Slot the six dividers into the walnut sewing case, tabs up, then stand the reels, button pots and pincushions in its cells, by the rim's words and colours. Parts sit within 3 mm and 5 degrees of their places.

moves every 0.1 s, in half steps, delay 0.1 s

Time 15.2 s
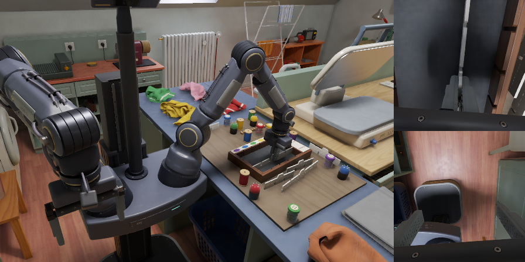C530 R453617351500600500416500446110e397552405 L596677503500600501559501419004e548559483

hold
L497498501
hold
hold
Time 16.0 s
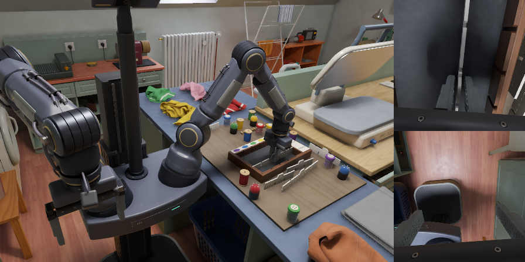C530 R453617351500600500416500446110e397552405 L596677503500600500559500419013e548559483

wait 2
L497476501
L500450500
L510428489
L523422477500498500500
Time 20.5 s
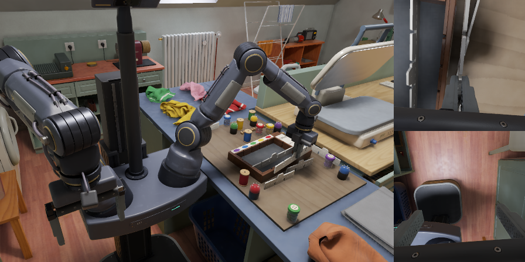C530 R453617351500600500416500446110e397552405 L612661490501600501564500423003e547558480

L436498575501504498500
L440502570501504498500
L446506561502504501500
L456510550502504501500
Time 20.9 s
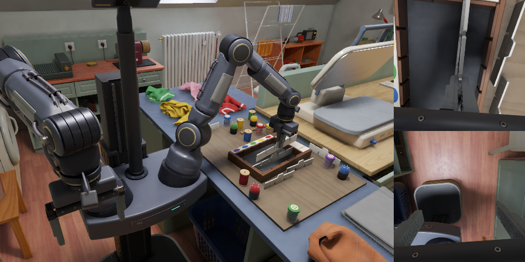C530 R453617351500600500416500446110e397552405 L598661506503600501561499421003e537554488

L467514539
L477516528501502498500
L486516516
L493512506
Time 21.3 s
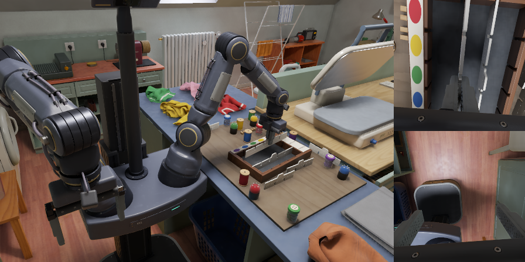C530 R453617351500600500416500446110e397552405 L591664515503600502559500419003e535554490

L499506502
L500502500
hold
hold
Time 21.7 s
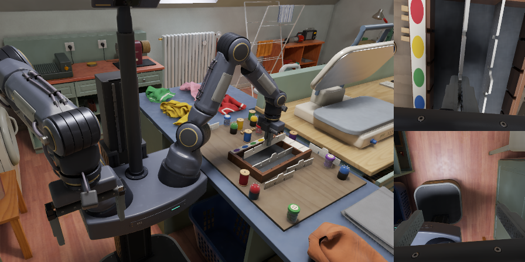C530 R453617351500600500416500446110e397552405 L590666515503600502559500419003e536554489

L498504499
L498510499
L499512502
L499510502
L496506499
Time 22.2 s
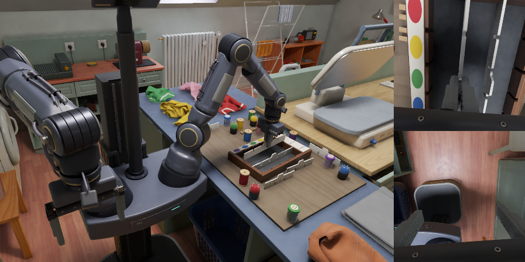C530 R453617351500600500416500446110e397552405 L590668515503600502559500419003e538555489

L493504495
L494502498499500502500
L497504501
L497504501497500503500
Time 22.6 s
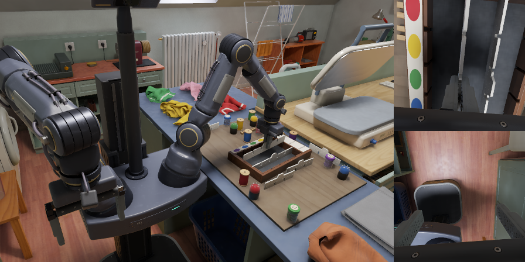C530 R453617351500600500416500446110e397552405 L590669515503600502559500419003e539555488

L498506499497500503500
L500508500
L499512502499500502500
L499518502
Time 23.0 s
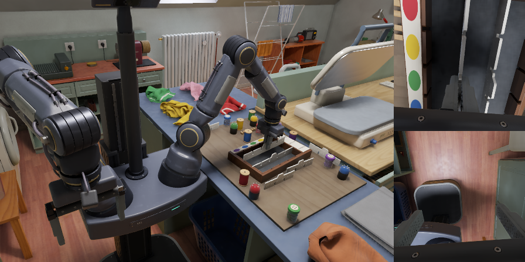C530 R453617351500600500416500446110e397552405 L590670515500600500559500419003e542556487

L499522502
L499522502
L499520502
L497514501
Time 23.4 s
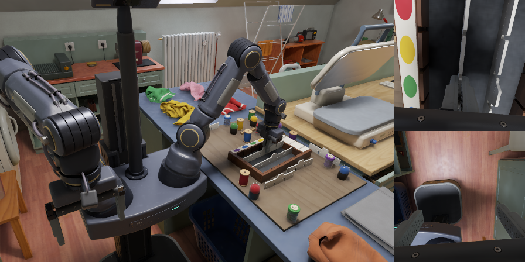C530 R453617351500600500416500446110e397552405 L590675515500600500559500419003e546558486

L498508499
hold
hold
hold
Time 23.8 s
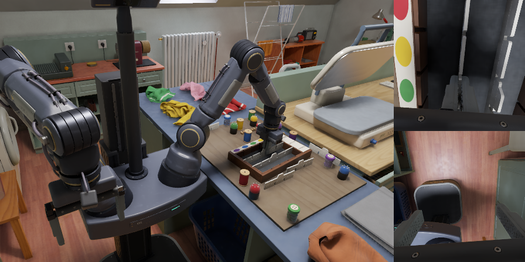C530 R453617351500600500416500446110e397552405 L590677515500600500559500419003e548559486

L498504499500500500510
hold
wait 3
L499500502
hold
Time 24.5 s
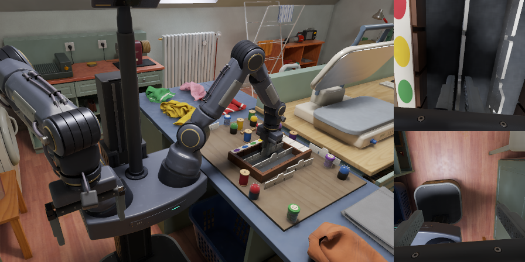C530 R453617351500600500416500446110e397552405 L590678515500600500559500419013e548560486

hold
hold
hold
hold
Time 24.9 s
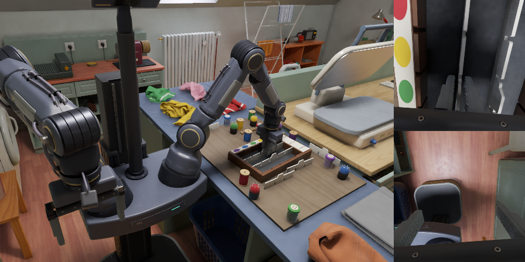C530 R453617351500600500416500446110e397552405 L590677515500600500559500419013e548559486

hold
hold
hold
L498478499
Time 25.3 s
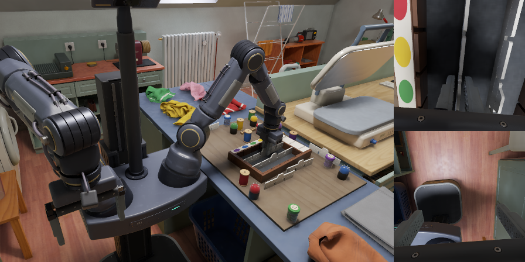C530 R453617351500600500416500446110e397552405 L590677515500600500559500419013e548559486

L500456500
L508434495
L519424488500502500500
L544440474500504500500
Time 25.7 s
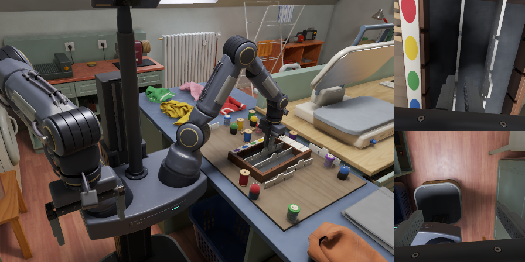C530 R453617351500600500416500446110e397552405 L591667514500600500559500419013e541556487

L570466460500506500508
L583488454500506500500
L584498452500508500500
L581504453500508500500
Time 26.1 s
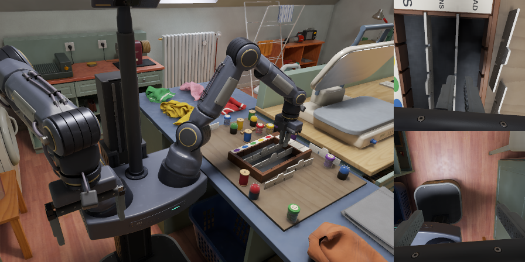C530 R453617351500600500416500446110e397552405 L607660506500600501555501417020e544557485

L576508456498506499500e559536462
L564514466498506499500
L548518473
L526518486501502498500
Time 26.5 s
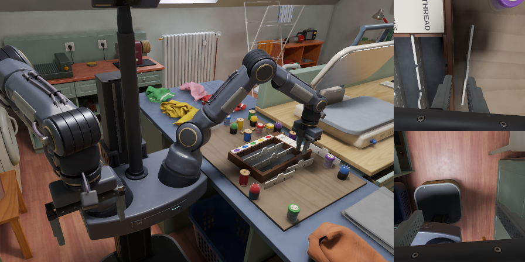C530 R453617350500600500416500446110e397552405 L623663497499600500551501414021e557565477

L508516495
L500508500
hold
hold
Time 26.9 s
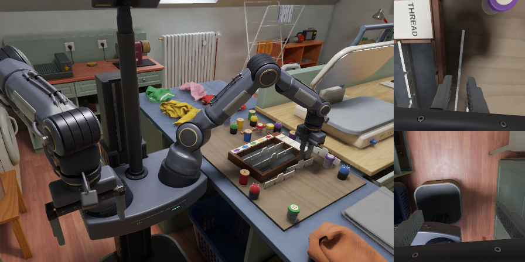C530 R453617351500600500416500446110e397552405 L625666495500600500551500414021e560568475

hold
L497514501
L496530500
L496538500
L497536501
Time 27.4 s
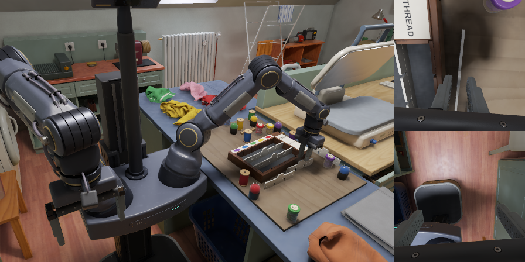C530 R453617351500600500416500446110e397552405 L625670495500600500550501414021e562569475

L499534502
L497530501
L497520501
L497512501
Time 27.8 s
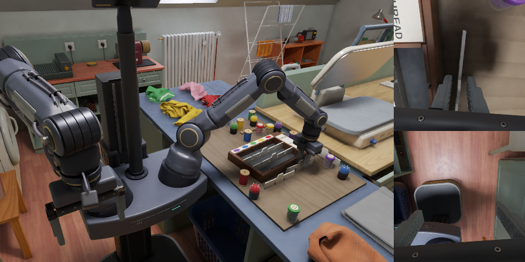C530 R453617351500600500416500446110e397552405 L625678495500600500551500414021e565572474

hold
hold
L497498501500500500478
hold
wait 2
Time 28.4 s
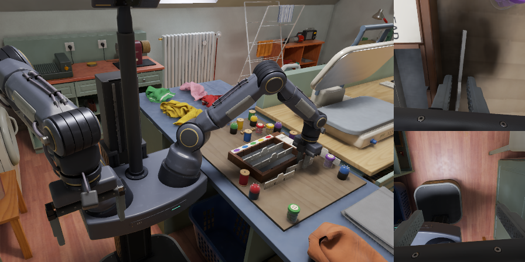C530 R453617351500600500416500446110e397552405 L625679495500600500551500414021e566573474

hold
hold
hold
hold
L497474501
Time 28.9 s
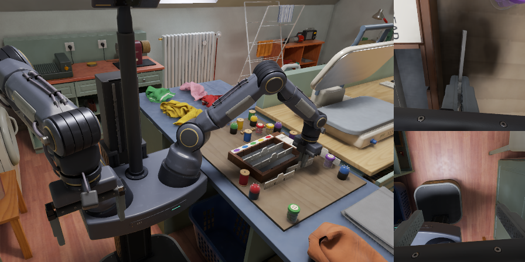C530 R453617351500600500416500446110e397552405 L625679495500600500551501414003e566573474

L497448503498502499500
L494422504498508499500
L493408508501514498500
L489426513501524498500
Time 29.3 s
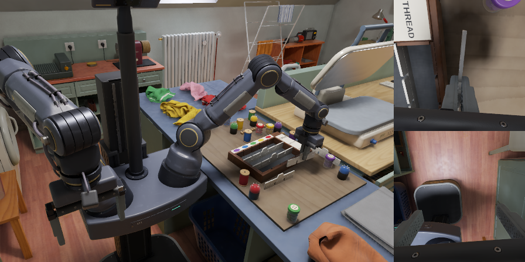C530 R453617351500600500416500446110e397552405 L625666496500600500547500412003e562569476

L485460518500532500500
L484486522502536501500
L485494522501538498500
L485498522501538498500
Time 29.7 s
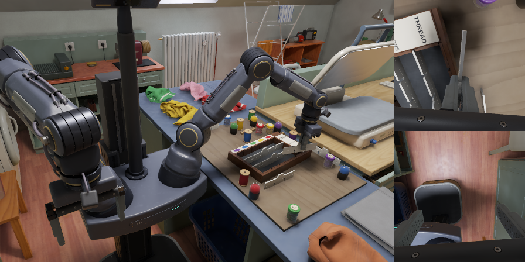C530 R453617351500600500416500446110e397552405 L622659500501600501524500403003e555564479

L484498522501536498500
L484498520501536498500
L484498520501536498500
L484500522500536500500
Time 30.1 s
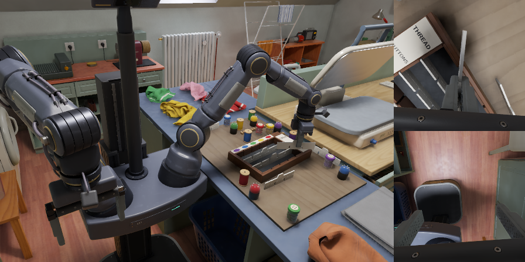C530 R453617351500600500416500446110e397552405 L619659504503600500496500400003e553562483

L484498522498536499500
L484498522499538497500
L484498520501536498500
L486498520501536498500
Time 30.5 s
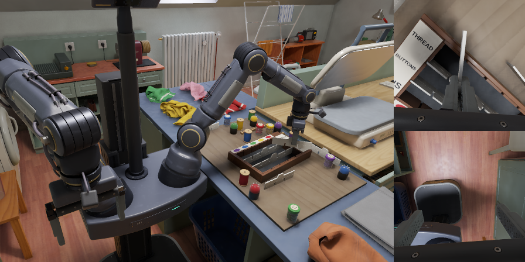C530 R453617351500600500416500446110e397552405 L616659509504600499469500405003e550561486

L486498520499536497500
L484498522498538499500
L484498522500538500500
L484500520501536498500
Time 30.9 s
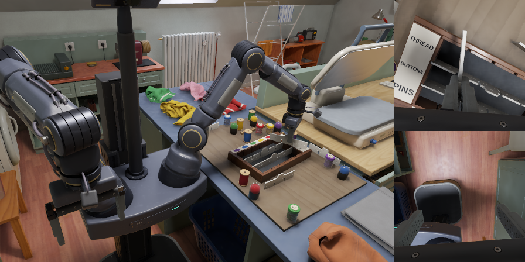C530 R453617351500600500416500446110e397552405 L613659513504600497444500417003e549560488

L485504518499534497500
L487508519498530499500
L490512516500524500500
L491518512500520500500
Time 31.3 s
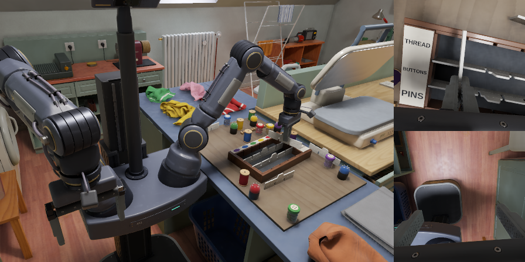C530 R453617351500600500416500446110e397552405 L610660517504600496426500433003e548560490

L493522508500516500500
L494520504
L497514503500502500500
L497508501
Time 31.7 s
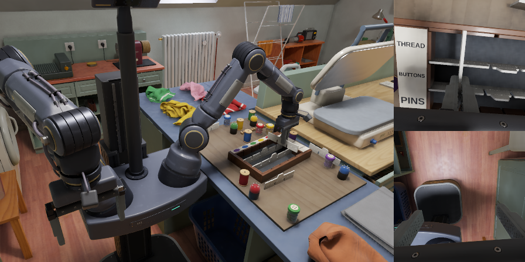C530 R453617351500600500416500446110e397552405 L609665518503600495420500440003e550562491

hold
hold
hold
L498502499
L498508499
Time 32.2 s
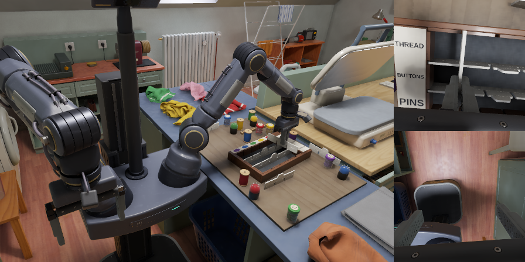C530 R453617351500600500416500446110e397552405 L609666518503600495420500441003e551562491

L498512499
L497510501
L497506503
L496502505
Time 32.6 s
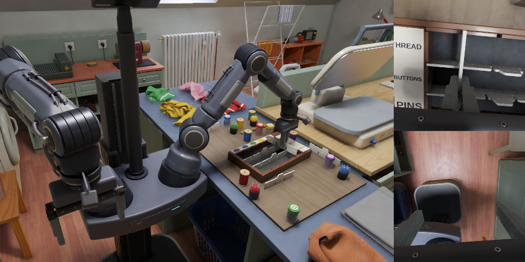C530 R453617351500600500416500446110e397552405 L609668518503600495420500441003e552563491

L494502504
L497504501504500501500
L497506501505500504500
L497506501505500504500
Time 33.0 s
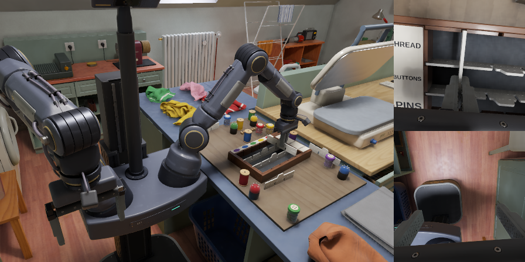C530 R453617351500600500416500446110e397552405 L609669519502600497420500441003e553563491

L498508499
L498512499504500501500
L500518500
L500522500
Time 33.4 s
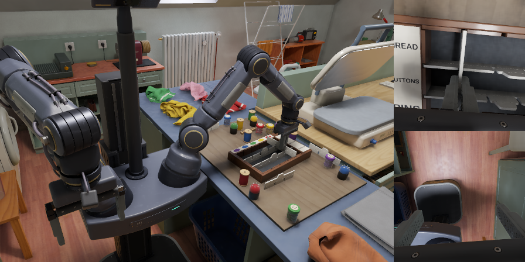C530 R453617351500600500416500446110e397552405 L609672518500600500420500441003e554564490

L498522499
L497520501
L497512501
L498508499
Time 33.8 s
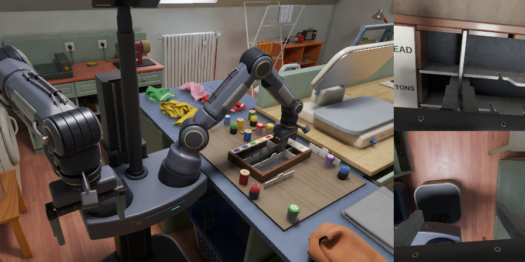C530 R453617351500600500416500446110e397552405 L609677519500600500419500441003e557566490

hold
hold
hold
L498502499499500502510
hold
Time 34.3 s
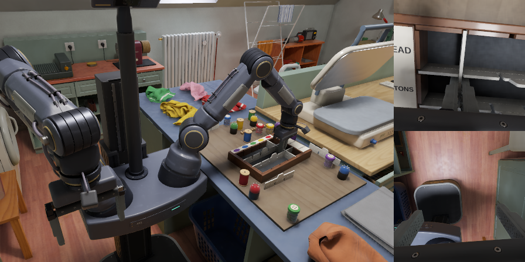C530 R453617351500600500416500446110e397552405 L609677519500600500419500441003e558567490

hold
L498502499500500500500
hold
hold
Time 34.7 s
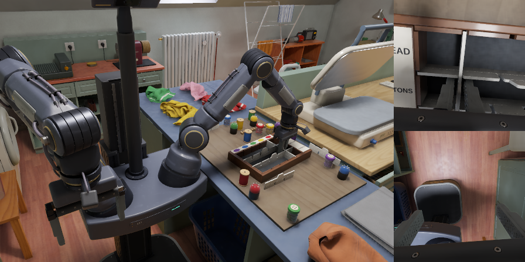C530 R453617351500600500416500446110e397552405 L609677518500600500419500441013e558567490

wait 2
L497474501
L502446501
L519424501499502497500
L540420500497502497500
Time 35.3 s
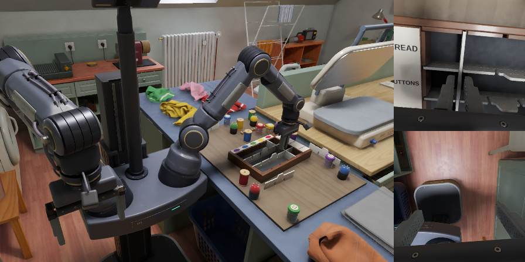C530 R453617351500600500416500446110e397552405 L610670518500600500419500441013e555565490

L572444501493504495500
L596476501491506495508
L611494500491506495500
L611500500490506492500
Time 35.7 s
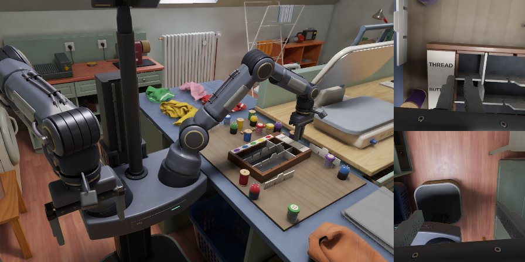C530 R453617351500600500416500446110e397552405 L627660518503600495417500444013e559568490

L611502500490506492500
L606504501492506493500
L591512502492504493500
L574516502494504493500
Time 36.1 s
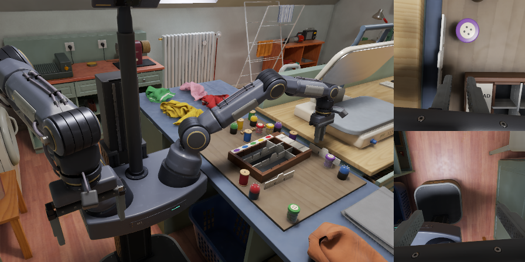C530 R453617351500600500416500446110e397552405 L651661518507599488415500448021e574586494

L546518502496502494500
L519516501
L506506500499500497500
hold
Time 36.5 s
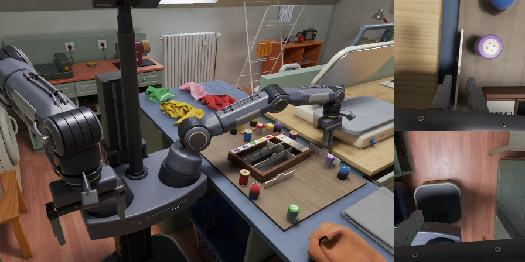C530 R453617351500600500416500446110e397552405 L660665518509599485414500449021e581602498

hold
hold
L497514501
L496528500
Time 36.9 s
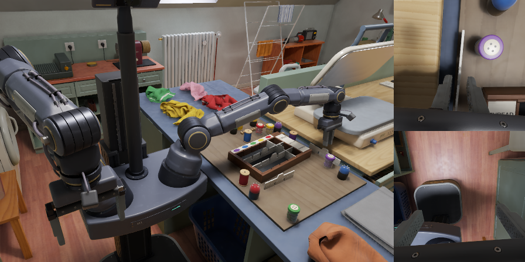C530 R453617351500600500416500446110e397552405 L660665518510598485414501449021e582603499

L496536500
L498536499
L499534502
L497530501
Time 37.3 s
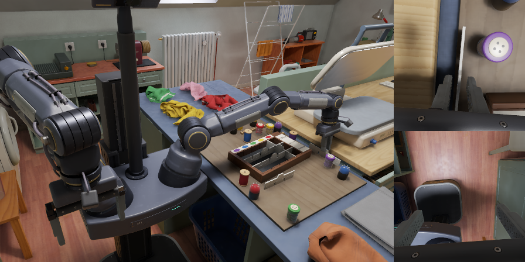C530 R453617351500600500416500446110e397552405 L660674518509598485414500449021e582604499

L497522501
L498512499
hold
L497498501
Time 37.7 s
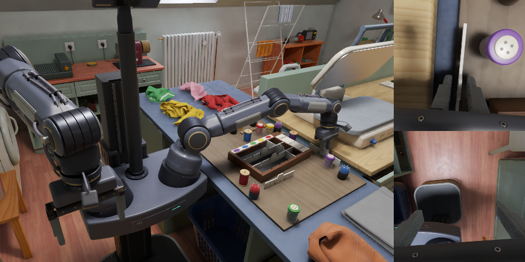C530 R453617351500600500416500446110e397552405 L660678518509598485414500449021e583606499

L497498501500500500478
hold
hold
hold
hold
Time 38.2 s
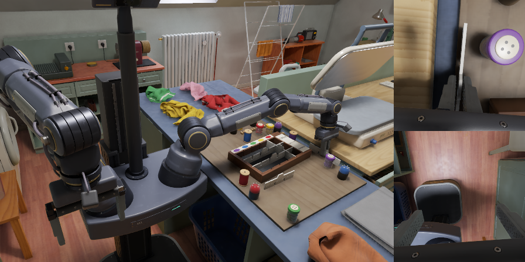C530 R453617351500600500416500446110e397552405 L660678518509598485414500449003e583607499

hold
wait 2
L496472500
L494446500
L482420498
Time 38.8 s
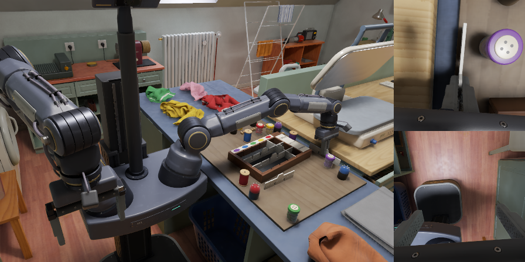C530 R453617351500600500416500446110e397552405 L660677518509598485414500449003e583606499

L465412498
L438428494502498501500e457400471
L418460491503496503500
L403480490501496503500
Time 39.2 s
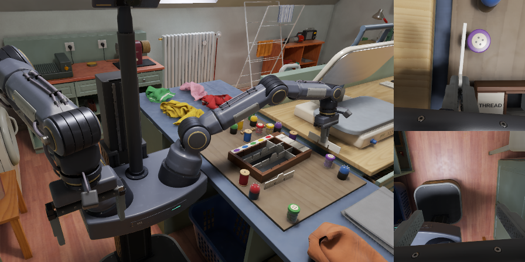C530 R453617351500600500416500446110e397552405 L653661518510599486415501448003e576590495

L391492490501496503500
L386498490503494503500
L387498488503494503500
L389500489501496503500
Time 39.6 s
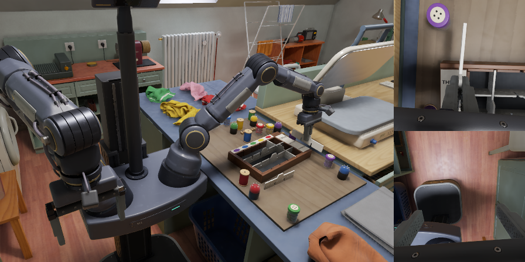C530 R453617351500600500416500446110e397552405 L631658516509599488417501445003e561569491

L391504490501496503500
L403508492503496503500
L414512490
L434516493501498503500
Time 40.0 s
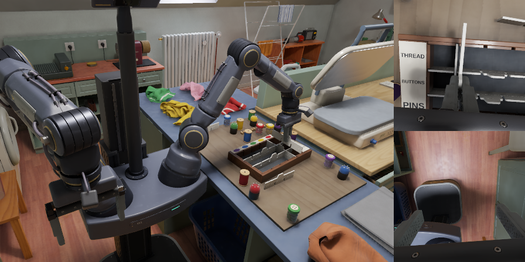C530 R453617351500600500416500446110e397552405 L608659513508599490418501442003e544558491

L453522495
L473522499499498502500
L489518500
L497510501
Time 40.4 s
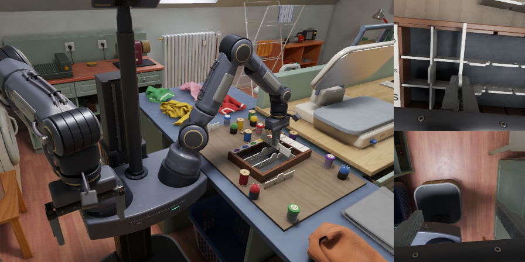C530 R453617351500600500416500446110e397552405 L597664512507599491419500441003e539555491

L497502501
hold
hold
L500504500
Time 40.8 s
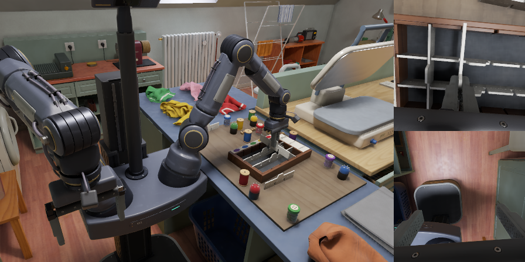C530 R453617351500600500416500446110e397552405 L597665512507599491419500441003e540556491

L500510500
L497512501
L497510501
L501506498
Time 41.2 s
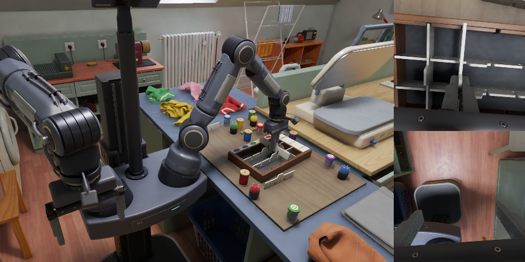C530 R453617351500600500416500446110e397552405 L597667512507599491419500441003e541556491

L501504496
L501502498498500499500
L498504499497500497500
L497504501497500497500
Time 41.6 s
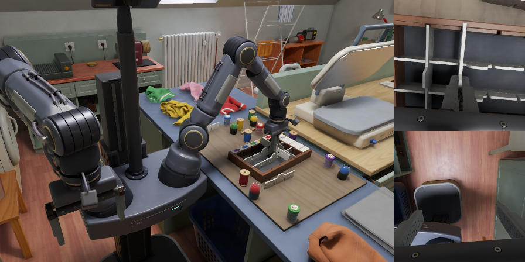C530 R453617351500600500416500446110e397552405 L598668512507599490419500441003e542557491

L497504501495500496500
L499508502495500496500
L497512503
L497516503498500499500
